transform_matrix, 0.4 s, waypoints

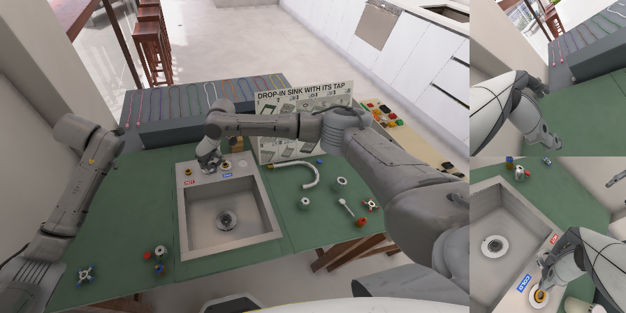R 618 -44 925, 3 -30 -95, -12 95 -30, 1, tips 17 37 122, 19 60 123, 7 48 68, -12 47 60. L 681 305 1003, 0 0 -100, -94 -33 0, 91, tips 10 2 133, 26 -105 135, 7 -105 135, -11 -43 71. Base. Head -12 50. Camera 133 -15 1559, 63 -13 -77, -21 -98 0
right matrix: -0.993 -0.117 0.031 0.618 -0.121 0.945 -0.303 -0.044 0.006 -0.305 -0.952 0.925; gripper: 0.001; thumb: 0.017 0.037 0.122; index: 0.019 0.060 0.123; middle: 0.007 0.048 0.068; ring: -0.012 0.047 0.060
left matrix: 0.331 -0.944 -0.002 0.681 -0.944 -0.331 -0.002 0.305 0.001 0.002 -1.000 1.003; gripper: 0.091; thumb: 0.010 0.002 0.133; index: 0.026 -0.105 0.135; middle: 0.007 -0.105 0.135; ring: -0.011 -0.043 0.071
base: 0.000 0.000 0.000
head: -0.210 0.872

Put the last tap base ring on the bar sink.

right matrix: -0.968 -0.235 0.088 0.664 -0.251 0.911 -0.327 0.045 -0.003 -0.338 -0.941 0.914; gripper: 0.000; thumb: 0.017 0.048 0.118; index: 0.021 0.048 0.117
left matrix: 0.330 -0.944 -0.002 0.681 -0.944 -0.330 -0.002 0.306 0.002 0.003 -1.000 1.003; middle: 0.007 -0.106 0.135
head: -0.212 0.870
